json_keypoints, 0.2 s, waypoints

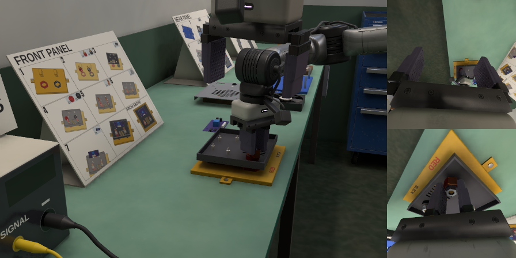R 509 -233 64, 0 0 -100, 79 61 0, 23. L 547 114 294, 1 -5 -100, 87 -49 4, 94. Camera 585 619 410, 6 -94 -34, -100 -7 0
{"right": {"points": [508.8, -233.7, 183.8, 491.9, -246.5, 63.7, 526.2, -220.3, 63.8]}, "left": {"points": [545.5, 119.9, 414.1, 596.7, 85.9, 296.3, 497.5, 141.9, 292.2]}}

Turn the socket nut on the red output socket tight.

{"right": {"points": [508.9, -234.0, 183.4, 497.4, -242.5, 63.4, 520.6, -224.9, 63.5]}, "left": {"points": [545.5, 119.7, 414.1, 596.8, 85.8, 296.3, 497.4, 141.5, 292.2]}}
